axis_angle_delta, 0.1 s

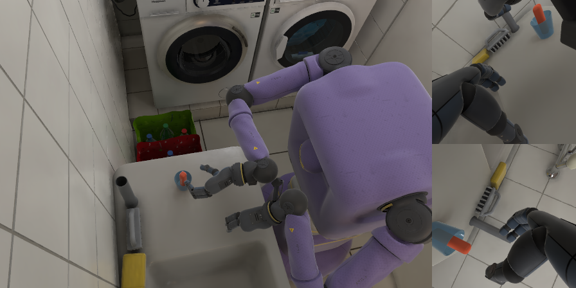R 580 -13 145, 62 -69 -37, 74 67 0, 53, tips 17 6 105, 26 74 107, 7 74 107. L 459 129 73, -1 -1 -100, -100 0 1, 83, tips 17 11 104, 26 -92 107, 7 -92 107. Camera 658 361 1020, -16 -47 -87, -98 21 6

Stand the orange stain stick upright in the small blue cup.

right position: -0.9 1.0 1.7; rotation: -0.44 -0.11 -0.89 0.1; gripper: 5.4; thumb: 0.0 0.0 0.0; index: 0.0 0.0 0.0; middle: 0.0 0.0 0.0
left position: 0.0 0.0 0.0; rotation: 0.74 0.66 0.09 0.1
